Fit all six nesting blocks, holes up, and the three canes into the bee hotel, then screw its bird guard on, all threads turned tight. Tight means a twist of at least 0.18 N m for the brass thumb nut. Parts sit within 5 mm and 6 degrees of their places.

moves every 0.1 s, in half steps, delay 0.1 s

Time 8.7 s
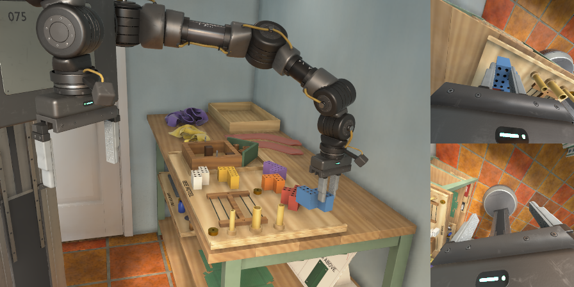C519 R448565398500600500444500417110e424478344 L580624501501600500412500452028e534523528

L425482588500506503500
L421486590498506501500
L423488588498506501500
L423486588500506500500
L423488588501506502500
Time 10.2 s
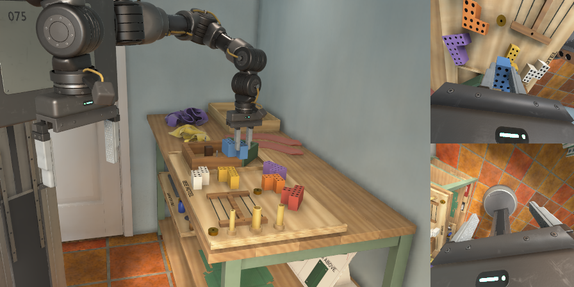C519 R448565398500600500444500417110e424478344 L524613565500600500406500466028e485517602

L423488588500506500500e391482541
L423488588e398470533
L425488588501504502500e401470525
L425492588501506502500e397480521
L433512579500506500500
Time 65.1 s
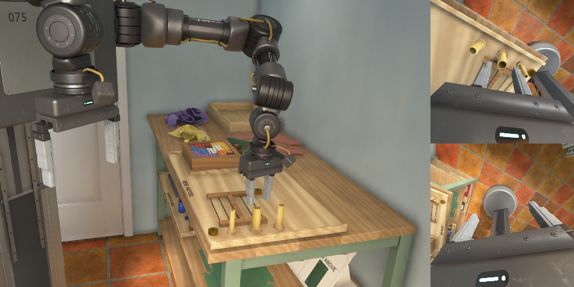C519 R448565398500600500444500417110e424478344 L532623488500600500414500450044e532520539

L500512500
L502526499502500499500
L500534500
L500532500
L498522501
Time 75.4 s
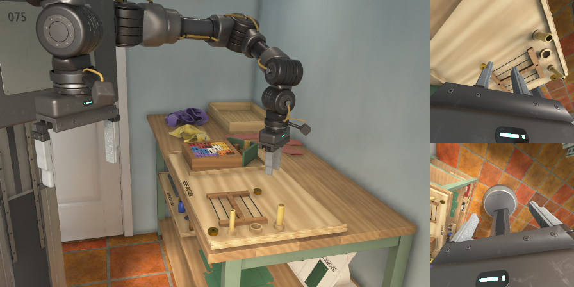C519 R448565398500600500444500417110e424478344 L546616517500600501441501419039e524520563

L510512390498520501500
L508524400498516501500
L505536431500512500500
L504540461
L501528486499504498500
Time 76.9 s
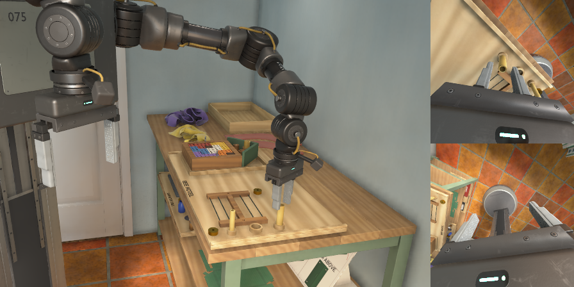C519 R448565398500600500444500417110e424478344 L549630493500600500429500429039e531529542

hold
hold
L500500500500500500461
L500500500
hold
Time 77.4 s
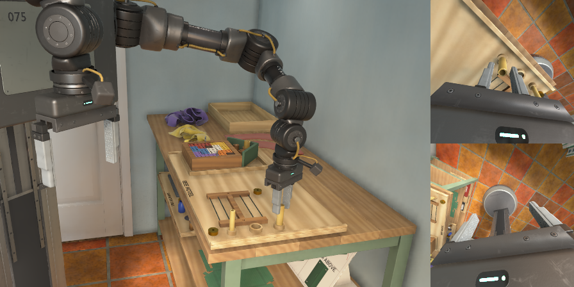C519 R447565398500600500444500417110e424478344 L549632493500600500429500429028e531530541

hold
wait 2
L500488500
L500468500
L497450518500496500500
L491446549500492500500
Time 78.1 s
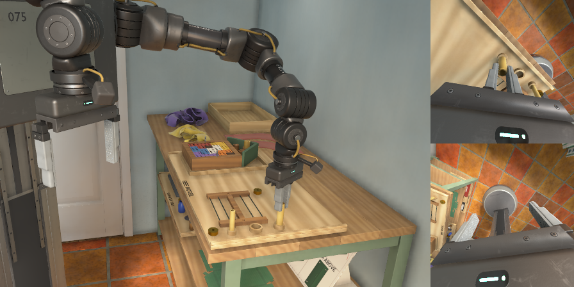C519 R448565398500600500444500417110e424478344 L549630493500600500429500429018e531529542

L487452581500486500500
L484464602500484500500
L481476612500482500500
L483482613501482502500
L483484613501482502500
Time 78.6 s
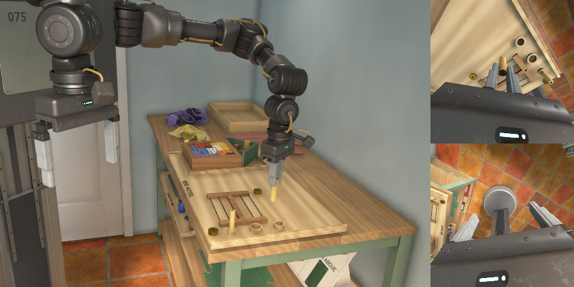C519 R448565398500600500444500417110e424478344 L546619512501600500438500422018e524523562

L483484611500482500500
L481482612500482500500
L481482615500480500500
L483484613500482500500
L483484613500482500500
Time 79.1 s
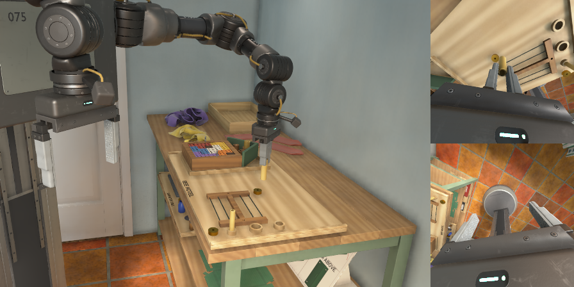C519 R448565398500600500444500417110e424478344 L541615540500600500451500413018e509519584

L483484613500482500500
L483482613500482500500
L481482612500482500500
Re501500502 L481484612501482502500e434494542
L483484613503480500500
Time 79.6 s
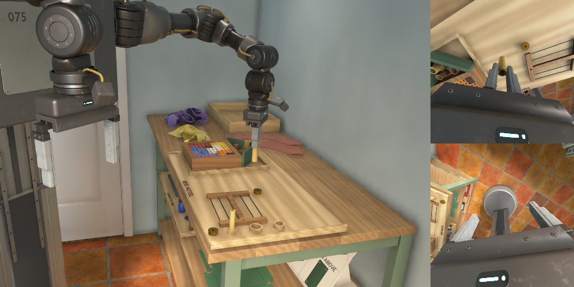C519 R448565398500600500444500417110e424478344 L537611568500600499465500406018e492514598

L484484612502480499500
L481484615500482500500
L481488615500482500500
L484504605500482500500
L486526590502486499500
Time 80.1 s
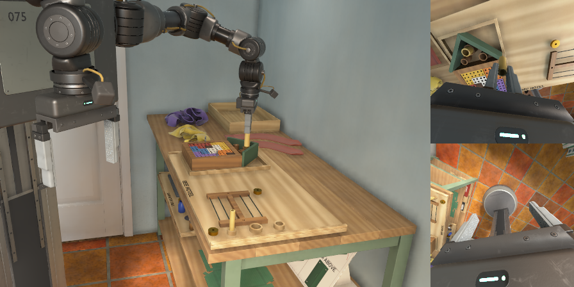C519 R447565398500600500444500417110e424478344 L532607599500600499482500402018e477512606

L492542562502490499500
L496548529
L499536506
L500518497
hold
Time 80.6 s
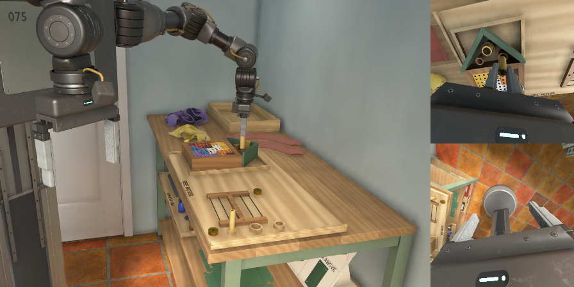C519 R448565398500600500444500417110e424478344 L530616609500600500488500401018e478513606

hold
hold
hold
L500502500
L498504501
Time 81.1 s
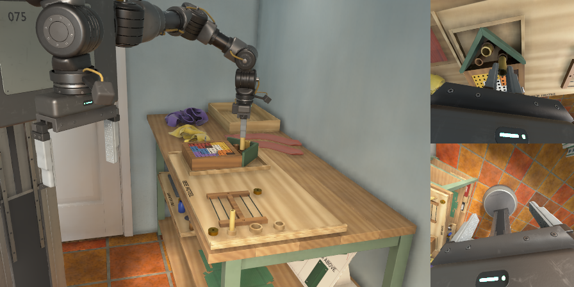C519 R448565398500600500444500417110e424478344 L530617609501600500488500401018e478514605

L498504501
L500506500
L500508500
L500512500
L500512500
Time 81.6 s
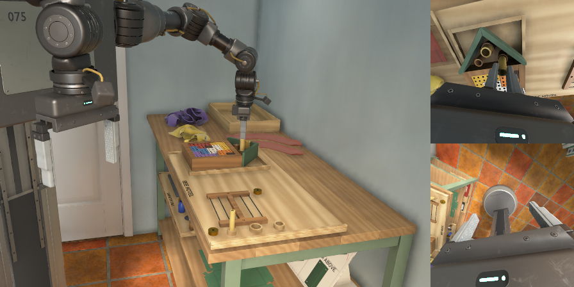C519 R448565398500600500444500417110e424478344 L530618609501600500488500401018e479514605

L499512498
L499512498
L500512500
L500512500
L500512500
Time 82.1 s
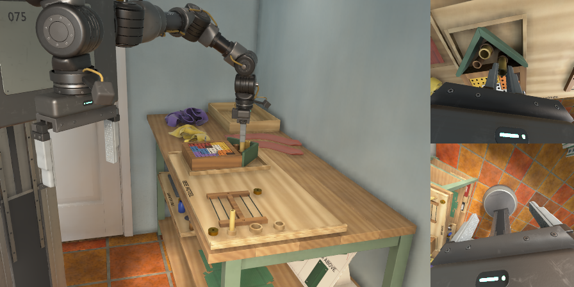C519 R448565398500600500444500417110e424478344 L530622609501600500488500401018e481514604

L500512500
L500512500
L500510500
L497510500
L499512498
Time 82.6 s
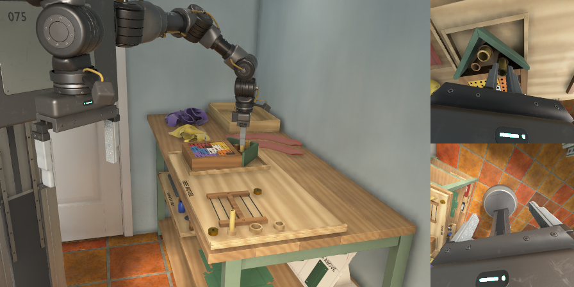C519 R448565398500600500444500417110e424478344 L530625609501600500488500401018e482515604

L500512500
L500512500
L500512500
L500512500
L498512501
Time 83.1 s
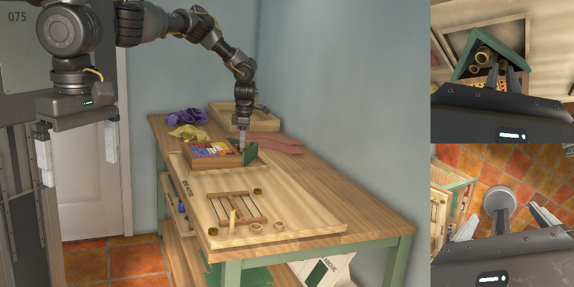C519 R448565398500600500444500417110e424478344 L530628609501600500488500401018e484516603

hold
hold
hold
L500500500501500502510
L500500500501500502508
hold
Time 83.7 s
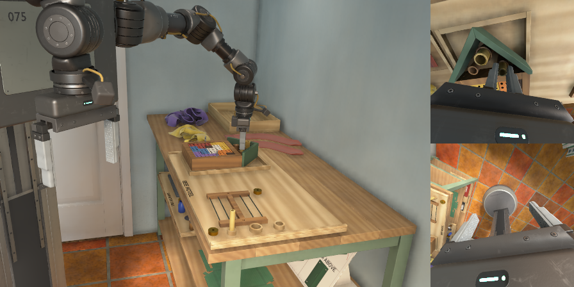C519 R448565398500600500444500417110e424478344 L530629609500600500488500401023e485516602

hold
L499496498
L499478498
L498460491498502501500
L494456461498510501500
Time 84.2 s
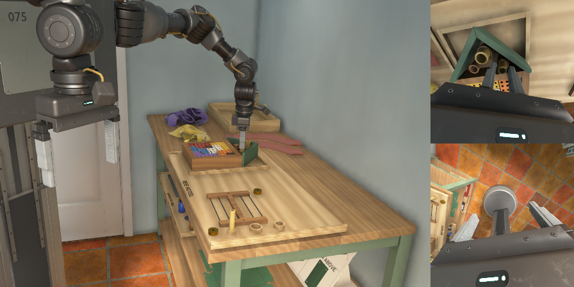C519 R448565398500600500444500417110e424478344 L530627609500600501488501401026e485516602

L488466427500520500500
L486478399500528500500
L487488388500530500508
L486496384498532501500e515508490
L486500384498532501500
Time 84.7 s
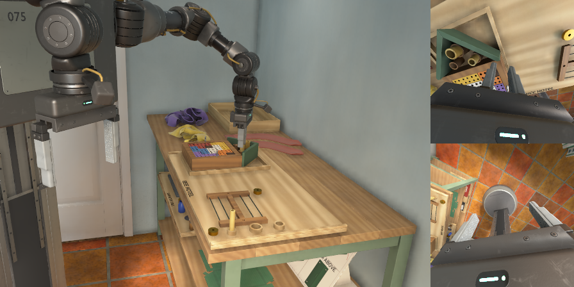C519 R447565398500600500444500417110e424478344 L528620589500600500469500405028e481513604

L486500384498532501500
L483498386500530500500
L483498384500530500500
L485498385500530500500
L486498384498532501500
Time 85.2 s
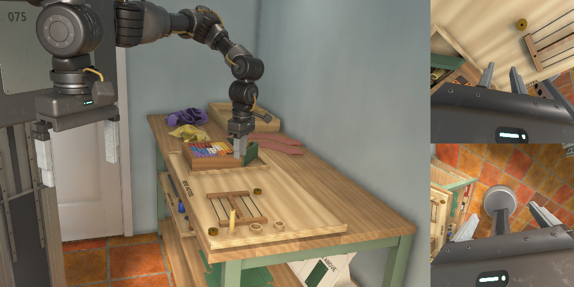C519 R447565398500600500444500417110e424478344 L524620560500600500445500417034e490516599

L485498385498532501500
L485500385498530501500
L485498385500530500500
L485498385500530500500e579512413
L485498385500532500500e578508403
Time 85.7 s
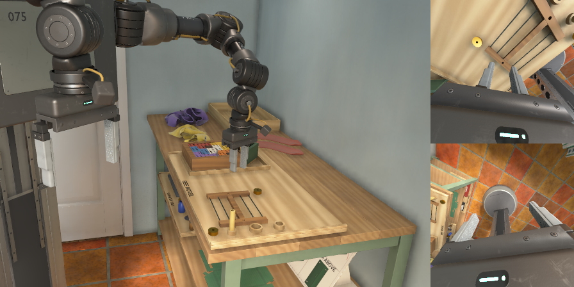C519 R448565398500600500444500417110e424478344 L521620532500600500425500434034e508519585

L486498384500532500500
L483498384498532501500
L485498385498530501500
L485500385500530500500
L485504392500530500500
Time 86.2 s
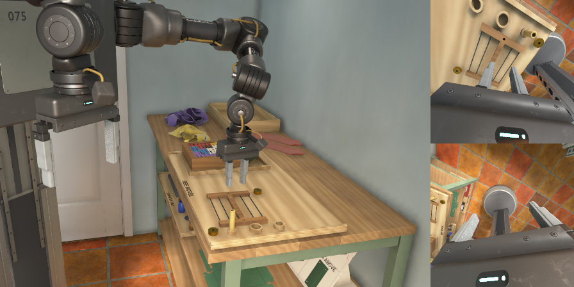C519 R448565398500600500444500417110e425478344 L517619503500600500410500456034e525522560

L486510399500528500500e533512387
L488518424500520500500e522510414
L493524451500512500500
L496518477498506501500
hold
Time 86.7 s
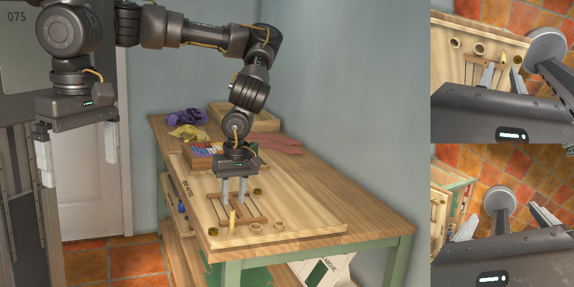C519 R448566398500600500444500417110e425478344 L515623484500600501404500473034e533526536

hold
hold
hold
L500512500500500497500
L502524499
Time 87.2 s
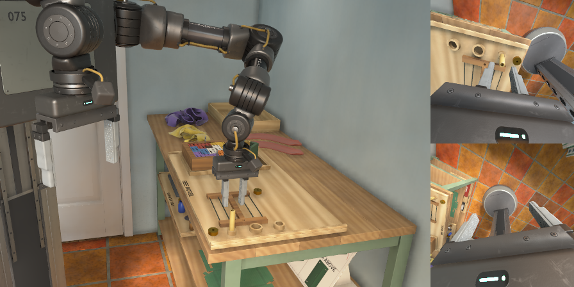C519 R448565398500600500444500417110e424478344 L515624484499600500404499473034e533527535

L501534502500500497500
L502532499
L500522500
hold
hold
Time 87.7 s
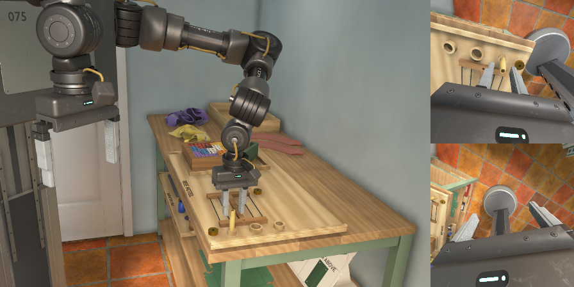C519 R448565398500600500444500417110e424478344 L515630484501600500404501473034e532531534

L497498500500500500466
hold
L500500500
hold
hold
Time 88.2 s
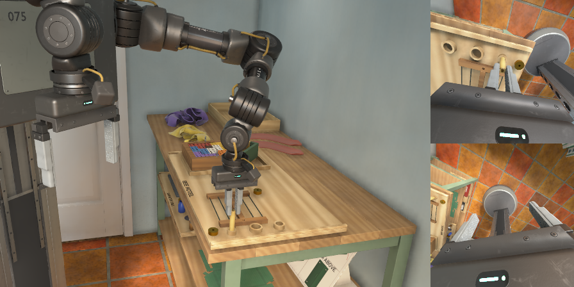C519 R448565398500600500444500417110e424478344 L515630484501600500404501473013e532531534

hold
L500496500
L500478500
L502458506
L511444535500490500500
L520444567500482500500
L528456596500474500500
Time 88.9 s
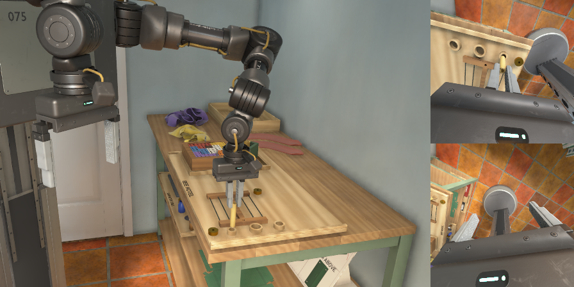C519 R448565398500600500444500417110e424478344 L516624486501600500404501472013e532527537

L531472609500472500500e464466619
L532480616500470500500
L529482616500470500500
L527482616500470500500
L525482617500470500500
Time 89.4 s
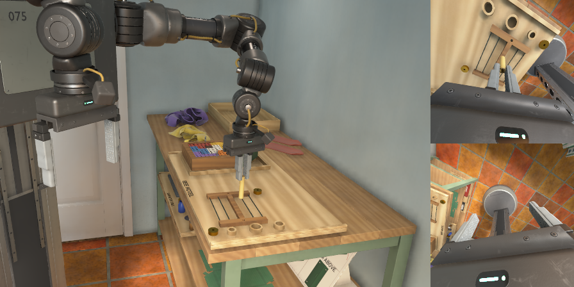C519 R448565398500600500444500417110e424478344 L523616512501600500413501450013e522519566

L522484617500472500500
L522484617500472500500
L519484620502472499500
L516484619502472499500
L512484620500472500500
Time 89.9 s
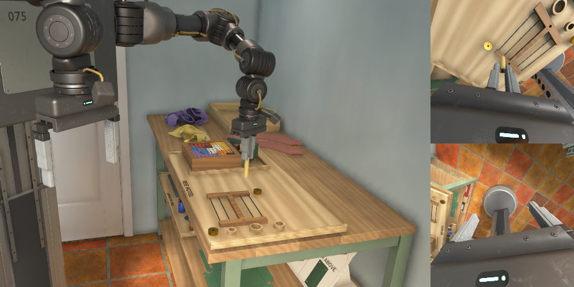C519 R448565398500600500444500417110e424478344 L529612541501600500428500430013e503516589

L511484619500472500500
L508484619500472500500e428502545
L505484618502472499500e436506538
L501484619500474500500e440500534
L498484619500474500500e448486528
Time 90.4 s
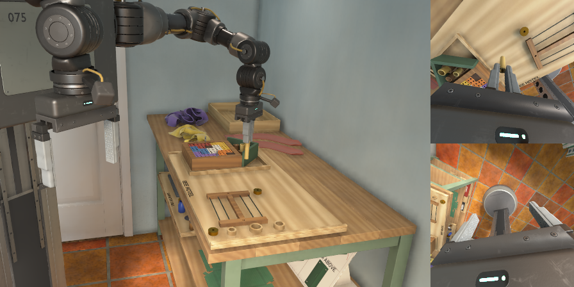C519 R448565398500600500444500417110e424478344 L531608570501600499447500415013e485516602

L495484619503474500500e457476520
L494484620503472500500e465474514
L492484619502472499500
L489486618500474500500
L487490618500474500500
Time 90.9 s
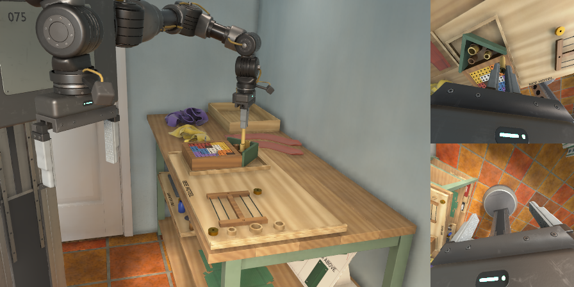C519 R448565398500600500444500417110e424478344 L529604600501600500468500405013e474511607

L484500615502474499500
L485526594502478499500
L488552567502486499500
L496562532
L499552511501498502500
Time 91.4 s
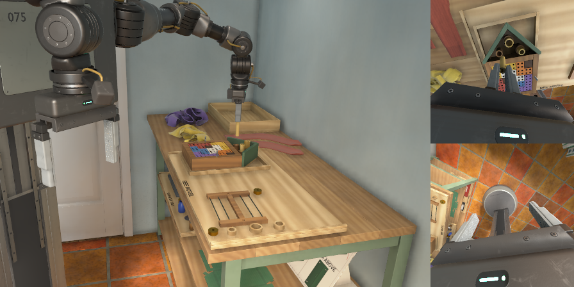C519 R447565398500600500444500417110e424478344 L526607625501600499486500401013e473511608

L500530500
hold
hold
hold
hold
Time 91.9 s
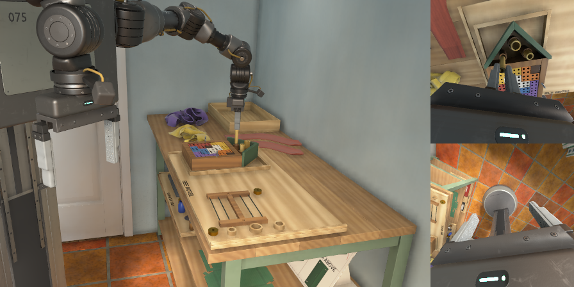C519 R448565398500600500444500417110e424478344 L526615626500600500487500401013e476513607

hold
L502502499
L502504499
L502506499
L500506500
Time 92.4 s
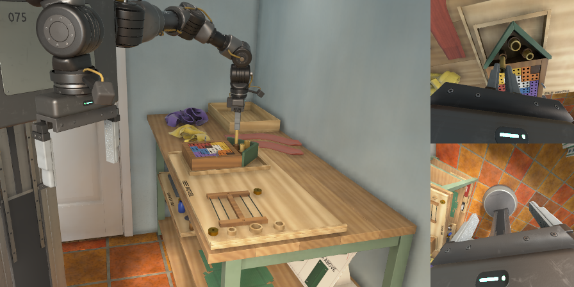C519 R448565398500600500444500417110e424478344 L526615626500600500487500401013e476513606

L500508500
L500510500
L500510500
L500510500
L500510500
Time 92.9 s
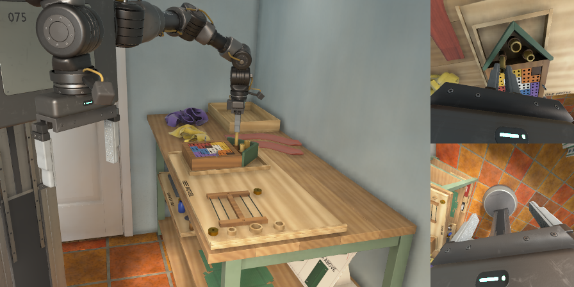C519 R448565398500600500444500417110e424478344 L526617626500600500487500401013e477514606

L500512500
L499512498
L500510500
L500510500
L500510500
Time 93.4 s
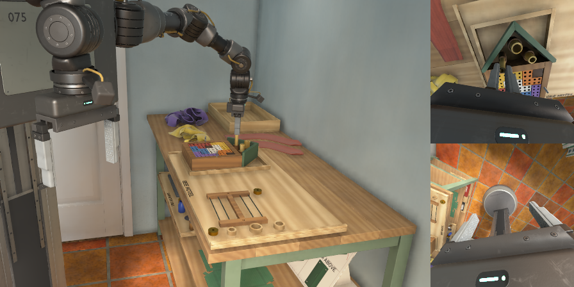C519 R448565398500600500444500417110e424478344 L526620626500600500487500401013e479515605

L499512498502500499500
L500510500
L498510501e501510502
L500510500
L500512500
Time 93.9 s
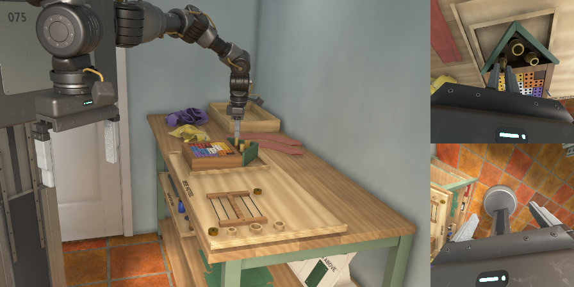C519 R448565398500600500444500417110e424478344 L526623626501600500487500401013e479516605

L500512500
L500512500
L500510500
L500510500
L500510500
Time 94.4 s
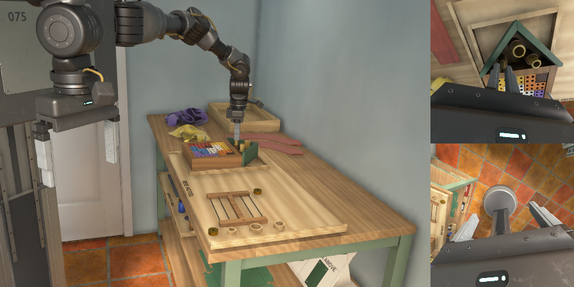C519 R448565398500600500444500417110e424478344 L526626626501600500487500401013e481517604

hold
hold
hold
L500500500500500500510
L500500500500500500508
hold
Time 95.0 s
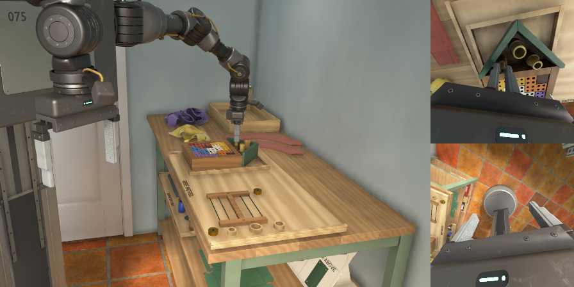C519 R448565398500600500444500417110e424478344 L526627626501600500487500401013e482518604

hold
L500496500
L499476498
L498458494
L495454463500512500500
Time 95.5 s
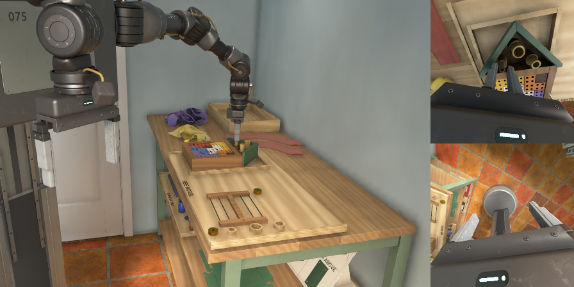C519 R448565398500600500444500417110e424478344 L526624626501600500487500401021e481517604

L492464425500524500500
L491486396500534500500
L493504383500538500513
L494516377500540500500e507504496
L493520376500540500500e519508492
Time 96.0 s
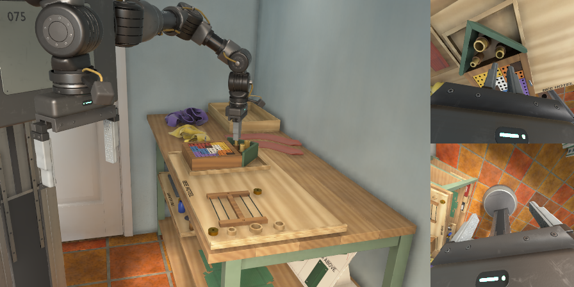C519 R447565398500600500444500417110e424478344 L525620605501600501464501407021e474514607

L491520377498540501500e528510487
L491518377498540501500
L491518377498540501500
L491520377500540500500
L492520379500540500500
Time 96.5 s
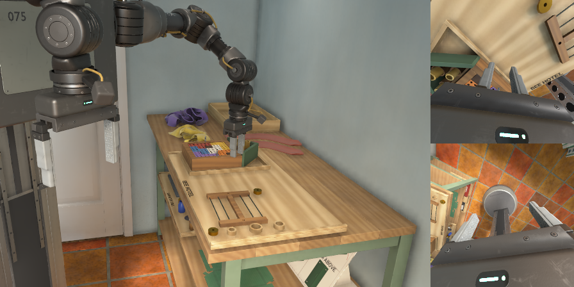C519 R447565398500600500444500417110e425478344 L523625575501600500435501424034e483516603

L492520379500540500500
L491518377498540501500
L491518377498540501500
L492518379500538500500
L492520379500540500500e586522407
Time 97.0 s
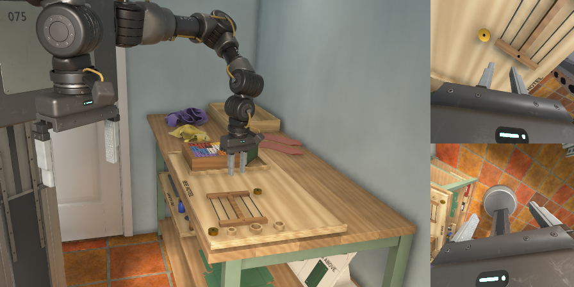C519 R448565398500600500444500417110e425478344 L521630544501600500413501451034e502519590

L492522384500538500500e580524399
L494526393500534500500e571522401
L494532419500526500500
L496534446500518500500
L497522474
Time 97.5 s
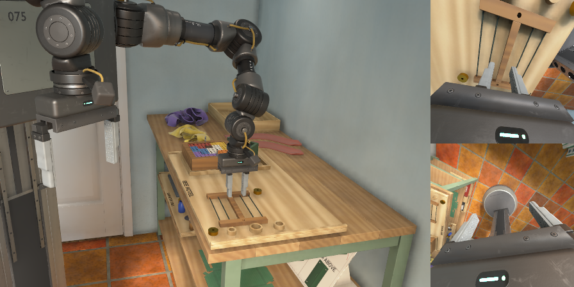C519 R448565398500600500444500417110e425478344 L520636520501600501403501477034e521525567

hold
hold
hold
L500500500
hold
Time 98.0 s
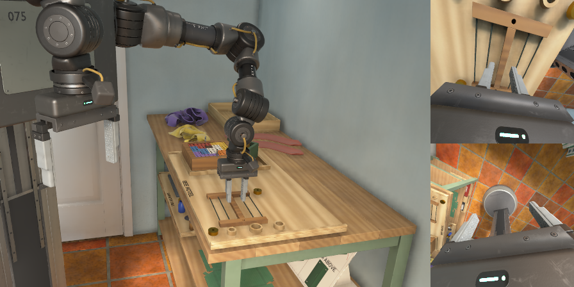C519 R447565398500600500444500417110e424478344 L519638517501600500402501479034e523527563

hold
L501500502
hold
L501500502
hold
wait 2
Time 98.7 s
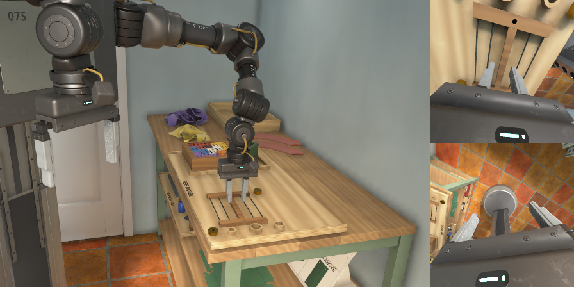C519 R448565398500600500444500417110e424478344 L520638518501600500402501478034e523527563

L499512498498502501500
L496524498
L496532498
L499532498
L502520499
hold
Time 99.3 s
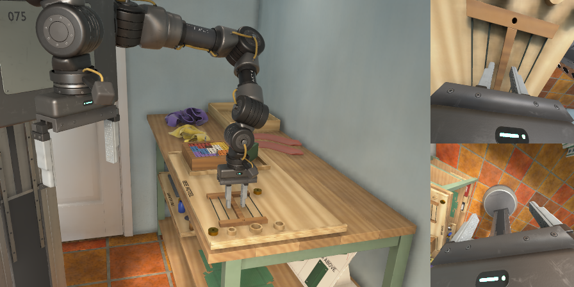C519 R448565398500600500444500417110e424478344 L519644517500600500402500479034e523530562

L500500500
L498500501500500500466
hold
hold
hold
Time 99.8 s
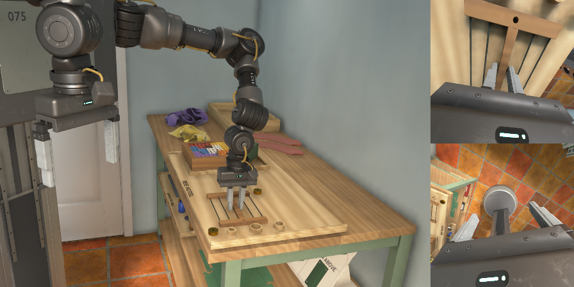C519 R448565398500600500444500417110e424478344 L519645518500600500402500479015e523531561

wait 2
L499496498
L499476498
L500450500
L501420502
L499402506e490444535
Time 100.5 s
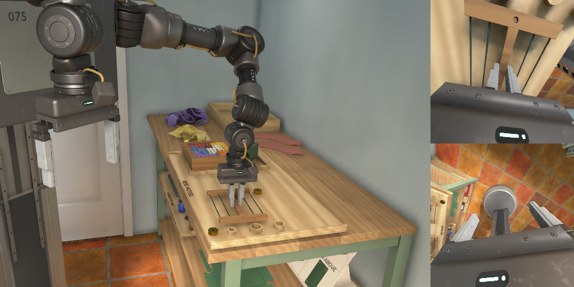C519 R448565398500600500444500417110e424478344 L519641517500600500402500479015e522529563

L493404529
L486422558501498502500
L481452589
L477478610500498500500
L476492621500498500500
